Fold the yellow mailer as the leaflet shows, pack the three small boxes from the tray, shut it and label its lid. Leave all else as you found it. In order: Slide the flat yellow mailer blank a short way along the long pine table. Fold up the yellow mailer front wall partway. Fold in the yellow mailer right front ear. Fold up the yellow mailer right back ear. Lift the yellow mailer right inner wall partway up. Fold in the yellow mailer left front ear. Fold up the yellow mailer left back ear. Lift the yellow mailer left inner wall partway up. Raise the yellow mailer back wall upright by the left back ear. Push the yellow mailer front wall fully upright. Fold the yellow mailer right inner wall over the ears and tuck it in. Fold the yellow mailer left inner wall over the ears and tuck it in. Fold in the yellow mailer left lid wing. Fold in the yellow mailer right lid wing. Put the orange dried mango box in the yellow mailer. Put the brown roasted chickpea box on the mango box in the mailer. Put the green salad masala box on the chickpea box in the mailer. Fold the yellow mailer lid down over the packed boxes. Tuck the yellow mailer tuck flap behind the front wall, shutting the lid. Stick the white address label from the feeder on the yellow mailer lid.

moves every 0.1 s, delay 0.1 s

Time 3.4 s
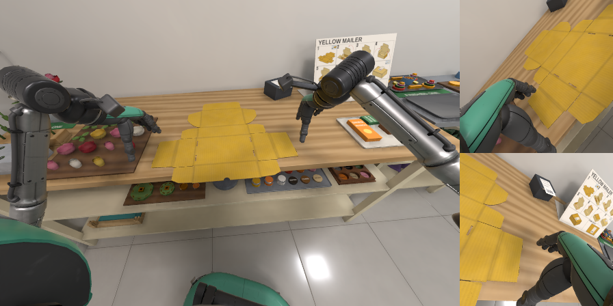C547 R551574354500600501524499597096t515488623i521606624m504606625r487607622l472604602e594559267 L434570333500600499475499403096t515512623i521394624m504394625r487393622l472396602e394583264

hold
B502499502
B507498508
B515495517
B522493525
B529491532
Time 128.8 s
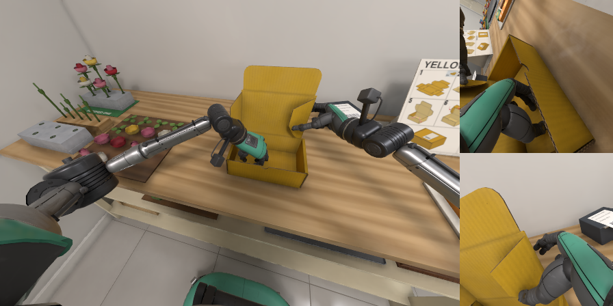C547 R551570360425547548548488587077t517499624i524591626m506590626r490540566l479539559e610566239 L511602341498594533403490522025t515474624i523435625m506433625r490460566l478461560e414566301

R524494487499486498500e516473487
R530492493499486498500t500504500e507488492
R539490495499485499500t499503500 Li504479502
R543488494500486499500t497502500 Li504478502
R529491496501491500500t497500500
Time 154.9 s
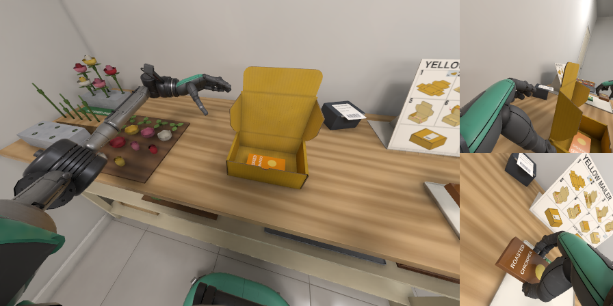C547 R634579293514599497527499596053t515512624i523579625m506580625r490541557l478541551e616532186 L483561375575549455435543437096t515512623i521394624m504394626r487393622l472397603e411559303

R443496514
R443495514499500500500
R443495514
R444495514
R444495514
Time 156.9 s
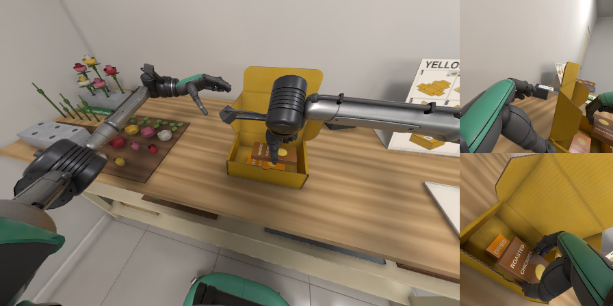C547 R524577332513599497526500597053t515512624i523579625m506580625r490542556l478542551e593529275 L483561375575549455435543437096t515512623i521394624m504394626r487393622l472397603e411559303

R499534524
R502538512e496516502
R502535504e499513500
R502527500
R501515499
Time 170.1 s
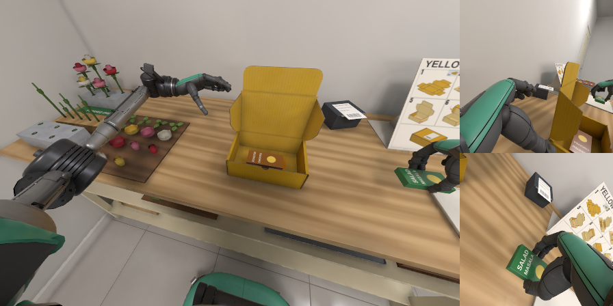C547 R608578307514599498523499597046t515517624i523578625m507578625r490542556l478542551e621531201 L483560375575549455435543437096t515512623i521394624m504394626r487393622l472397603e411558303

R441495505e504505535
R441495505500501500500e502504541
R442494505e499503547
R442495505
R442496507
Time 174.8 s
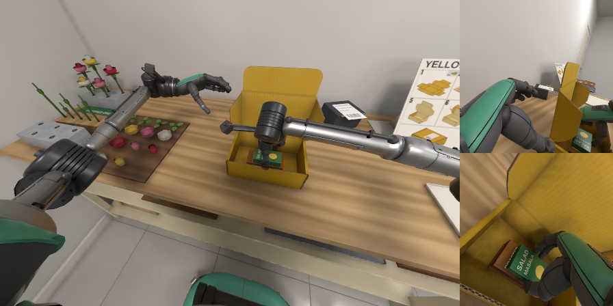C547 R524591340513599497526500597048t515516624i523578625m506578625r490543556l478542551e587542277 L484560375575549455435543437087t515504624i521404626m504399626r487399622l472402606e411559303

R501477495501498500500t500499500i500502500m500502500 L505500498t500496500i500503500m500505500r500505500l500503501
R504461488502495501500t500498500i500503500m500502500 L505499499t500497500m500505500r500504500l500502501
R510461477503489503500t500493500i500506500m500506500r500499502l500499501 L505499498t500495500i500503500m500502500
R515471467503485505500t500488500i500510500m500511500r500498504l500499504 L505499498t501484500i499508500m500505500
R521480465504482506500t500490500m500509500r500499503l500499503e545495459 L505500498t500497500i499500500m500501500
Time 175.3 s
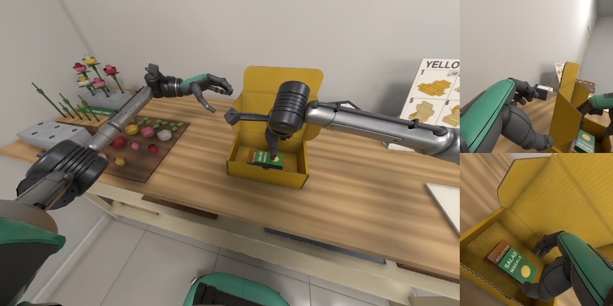C547 R526578334511599501515497599058t515511624i523584625m506583625r490542557l478541551e593538274 L487560374575549455435543437073t515497625i521410626m504409625r487408622l472408608e412559303

R525485468505482507500r500499506l501499505e546496450 L506499498t500503500i500499500
R531489475505483508500 L506499499
R536492481506483509500r500500504l500500503 L505499499
R539495485506484509500r500500502l500500502 L505499499
R541496486507484509500r500500502 L505500498
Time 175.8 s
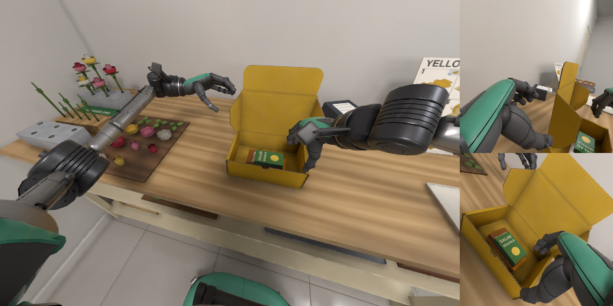C547 R540571321496599513485487598073t515503624i523590625m506590625r490541563l478540557e615537247 L489560373575549455435543437072t515497625i521410626m504410625r487409622l472408608e412560303

R541496487507484509500 L505500498
R541495487507484509500l501500501 L504500498
R541495488507484510500r500499501 L505499499
R541495491507485510500 L505499499
R537494500505487512500l500499501 L505499499
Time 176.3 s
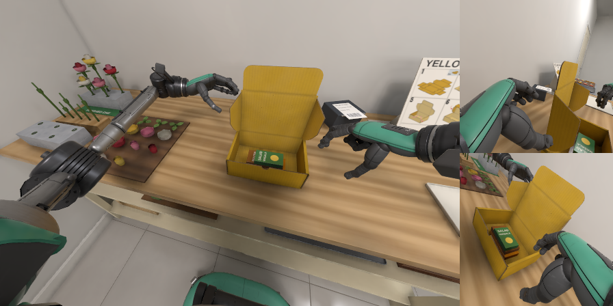C547 R561569315476595521462471588073t515502624i523591625m506590625r490540566l479540559e622534212 L492560373575549455435543437073t515497625i521410626m504410625r487409622l472408608e412560303

R531493509503488515500 L505500499
R521492521500491517500 L505501499
R512492530497494518500 L505501499
R506493534494496519500 L505500499
R505494535494497519500e498511541 L505499499
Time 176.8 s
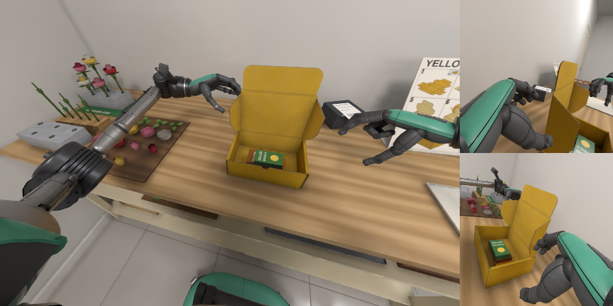C547 R572565323448584516459459582073t515502624i523591625m506590625r490540566l478539560e622535213 L494560372575549455435543437073t515497625i521410626m504410625r487409622l472408608e413561303

R506493535494498519500 L505499498
R506493535494498518500 L505499498
R506494535493498518500e488521543 L505500499
R503494536494498518500e483525544 L505500499
R495496536494498517500e479526543 L505500499
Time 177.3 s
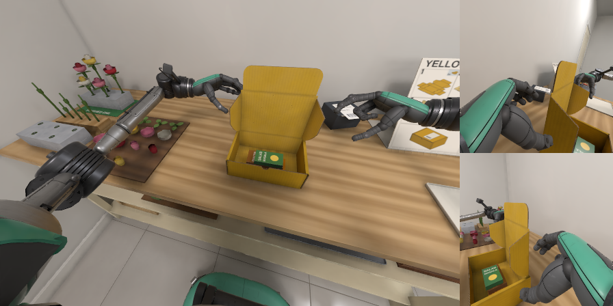C547 R574561341423563504469457585073t515502624i523591625m506590625r490540566l478539560e619542234 L497560371575549455435543437073t515497625i521410626m504410625r487409622l472408608e414561304

R482496535495498515500e476524541 L504500498
R465498528497499509500e478524530 L504500498
R456498519e482521518 L504499499
R468499509500501500500e489513508
R487498502500501500500
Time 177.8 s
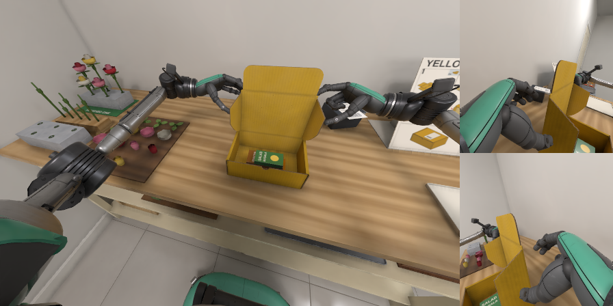C547 R559559355413549498474457586073t515502624i523591625m506590625r490540566l478539560e608555252 L499560371575549455435543437073t515497625i521410626m504410625r487409622l472408608e414561303

hold
hold
hold
R500500500
R497500498501500500500 L502499497502500500500
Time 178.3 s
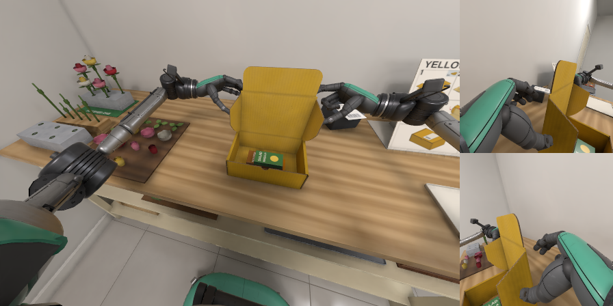C547 R558560355413549499475457587073t515502624i523591625m506590625r490540566l478539560e607556253 L500561371575549455435543437073t515497625i521410626m504410625r487409622l472408608e415562304

R493499495504500499500 L505499492504500499500
R490499493506500498500 L507499488505500499500
R488499492506500498500 L507499487506500498500
R488500491507500498500 L506499486507500498500
R487500489509500498500 L506500485508500498500
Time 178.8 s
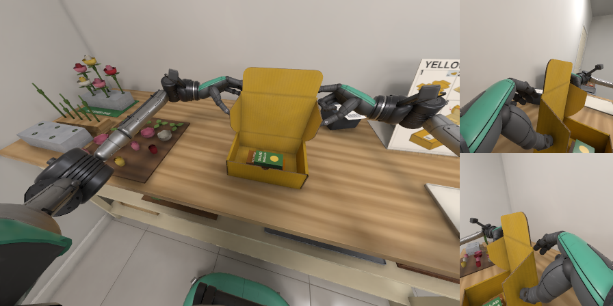C547 R554559353414551502474451583073t515502624i523591625m506590625r490540566l478539560e608558250 L502560367576551459436549441073t515497625i521410626m504410625r487409622l472408608e412564302

R488502486513500497500 L504502483511500497500e488508489
R491504483516500496500 L500504481515500496500t500499500
R494506481518500496500t500501500 L497505480518500495500
R495506481519500496500e498520480 L496506481519500494500
R495508483519500495500 L496508482519500494500
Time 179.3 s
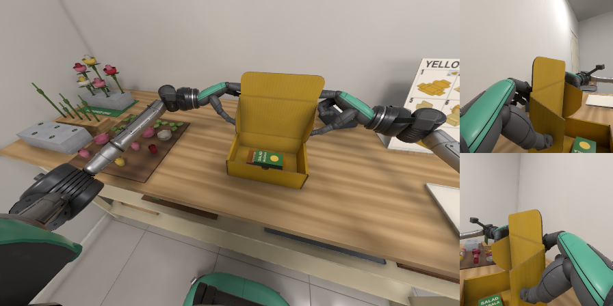C547 R550561346417554517470433568073t515503624i523591625m506590625r490540566l478539560e610563242 L503562358579554473439566455072t515497625i521410626m504410625r487409622l472408608e407569295

R495510484519499495500 L496510483519501495500
R495511484519499495500i501498500 L496511484519501495500
R495512484519499496500e491523484 L497512484519501495500
R495513486518500496500e488524485 L497513485519500495500t500500499
R496514487518500495500i500497500 L497514486519500495500
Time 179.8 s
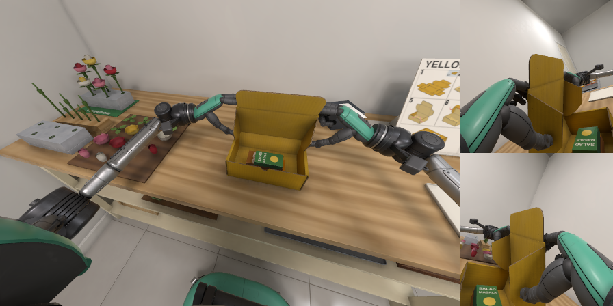C547 R548566338422552535463417542073t515503624i524593625m506590625r490540566l478539560e608572233 L501567350584553491446582481073t515497625i521409626m504410625r487409622l472408608e404577286

R497514488519500495500i500496501 L497514488519500495500
R496516488519499495500 L497516488519501495500e505515484
R497513491515499496500 L498512491515501496500e504511488
Lt500500501e502505494
Ri500497500 L500501499502500499500
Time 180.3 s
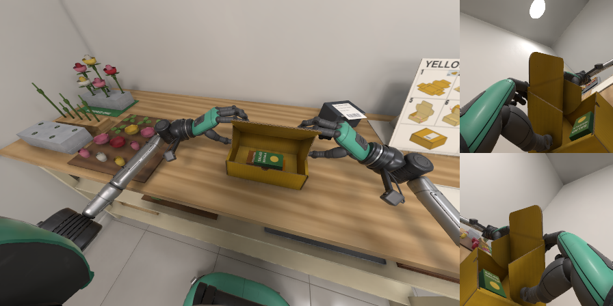C547 R547573333426546549456412517073t515503624i524591626m506590625r490540566l478539560e601582226 L500574345588547506453588507073t515497624i521409626m504410625r487409622l472408608e405585277

Rt500499500
R500501500500500500500i500497500 L501501500
Ri500497500
hold
hold
R501497501496498495500 L497484505497501507500t501504500i500497500m500496500r500497500l500497499
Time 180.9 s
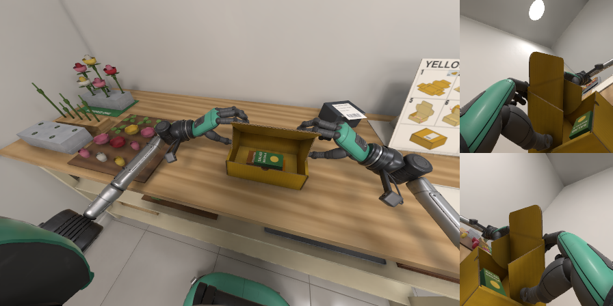C547 R547573333426546549456412517073t515502624i524590625m506590625r490540566l478539560e601582226 L500574345588546507453588507073t515497625i521409626m504410625r487409622l472408608e406586277

R503495502492495489500 L494468509495501515500t501510500i500491500m500491500r500491500l500493497
R505493502490494486500t500501500 L497460508495499519500t500515498i500486499m500486500r500487500l500489495
R505494502490495486500t500501500 L503464503495496519500m500488500r500491500e481458524
R505494501490495486500 L509466499496494518500i500494499r500493500l500494497e485458522
R505494501490495486500 L512467496497493518500t500502500
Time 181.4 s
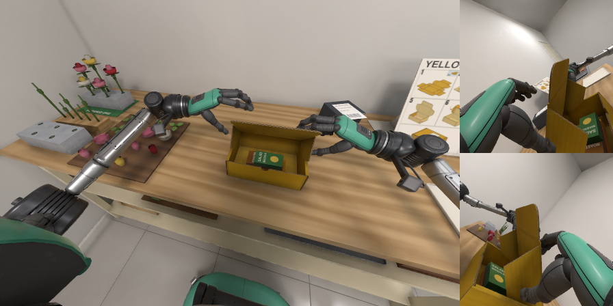C547 R548571334432563537441423523073t515503624i524590625m506590625r490540566l478539560e608573231 L499561348575566503434575501096t515510623i521396625m504397625r487397622l472399604e399572286

R505495502490495486500 L518470492497492517500
R505494502490494486500 L524472489497491517500
R505494502490494487500 L533476483497490516500
R504494502491495487500i500498500 L541480478497488515500
R504495501491495486500 L546483475497487514500
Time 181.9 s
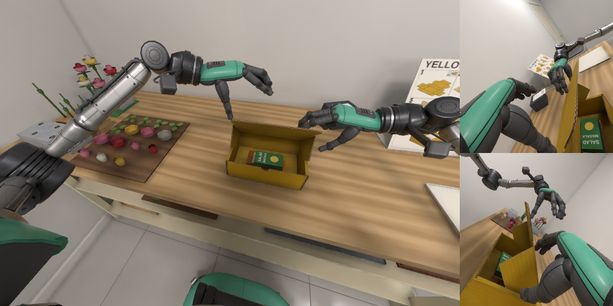C547 R551569334447583518422444529073t515503624i524590625m506590625r490540566l478539560e610563242 L509548343550586507415551487096t515512623i521396625m504394625r487393622l472396602e400553298

R502496504491495486500 L544485474497488513500
R490502516492497485500i501498501 L534498473498491508500
R477509529494499485500e480486540 L521514474499495503500
R468513536496500485500e473485544 L506524476
R467513538497500485500i500501500 L497527478
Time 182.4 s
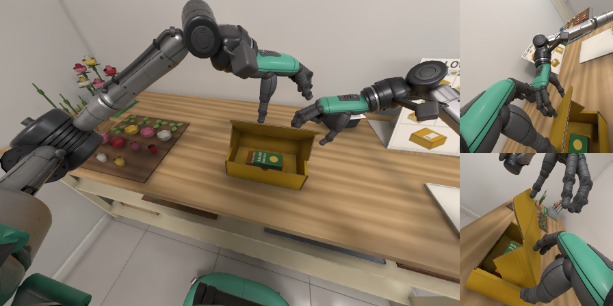C547 R549570340469595502410470530072t515503624i524589626m506590625r490540566l478539560e605555257 L526546331532594511411533470096t514512623i521396625m504394625r487393622l472396602e413545309

R468512537497500485500 L494530478
R470514535497500485500 L494535479e483513488
R476516526498500489500 L495538481t502501500e484513487
R483518514500500493500 L496538485e486514488
R491519503 L497535488
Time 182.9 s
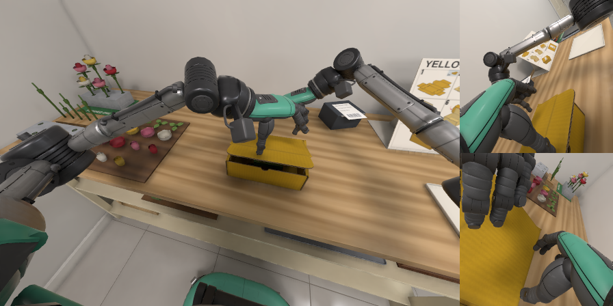C547 R535578357494600495405496531072t515503624i524590626m506590625r490540566l478539560e587547277 L525562320532594511411534470096t514511623i521396625m504394625r487393622l472396602e407552304

R497518497 L499531491
R499511497 L499525495
R500507498500500500500 L499522497
L499520498
Rt503500500 L500520499500499500500
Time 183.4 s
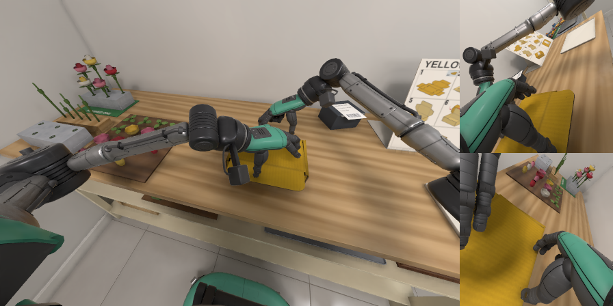C547 R533583357497600496405499531073t513503624i524590626m506590625r490540566l478539560e585549278 L523577316532594511411534470096t516512623i521396625m504394625r487393622l472396602e404558300

L499517501501498498500
L498515502502496496500
Rt503501501 L497514500503496492500
L495513498504497490500
Rt504501501 L494515497505497488500t502501500
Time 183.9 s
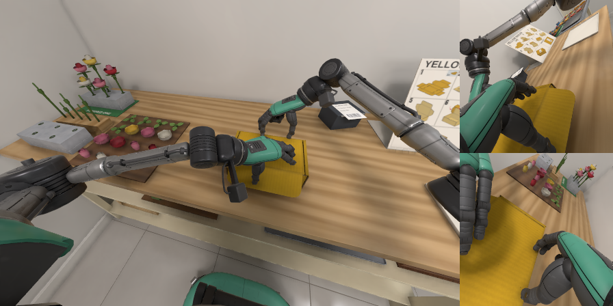C547 R533583357498600496405499531073t513503624i524590626m506590625r490540566l478539560e585549278 L523584316537592514414539467096t514512623i521396625m504394625r487393622l472396602e401562295

L494518498505497486500
R501506500 L495517500506498484500
Rt505501501 L495513503507498484500
L497507507506499487500t497498500
L499503509504500492500t496497501
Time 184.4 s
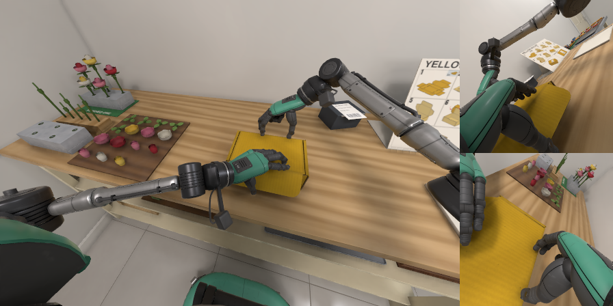C547 R533583357498600496405499531073t514503624i524590626m506590625r490540566l478539560e585549278 L521591315556579524428561468096t519515622i521396625m504394625r487393622l472396602e393570281

L500497511503499495500t495497501
R501505500t505501500 L501490512503498496500t494495501
Rt504501500i500501499m501499500 L503485512502498498500t493493502
Rt502511501i499496500m501494500r500501498l501501498 L504482512501498500500t493491502
Rt502522500i499491500m500490499r500500497 L504481511500498501500t493489503
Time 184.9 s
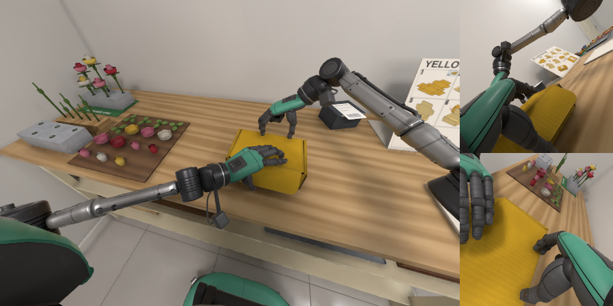C547 R533583358498600496405499531074t514501624i524590626m506590625r490540566l478539560e585549278 L520588318562573529434569469096t518518621i521396625m504394625r487393622l472396602e393573277

R500506499i500490501l501501497 L504481511500499501500t493487503
R500507499t503516500i501493501m500497500r500500497 L505481512499500502500t493488503
Rt504507500i501497500m500503501r500500497l501500498 L506482513499501504500t493487503
R500509499t503498500i502500500m500505501l500500498 L507484514499502505500t493488503
Rt503495500i502502500m500505500r500500497l500500498 L507487513499502505500t492487503e506480522
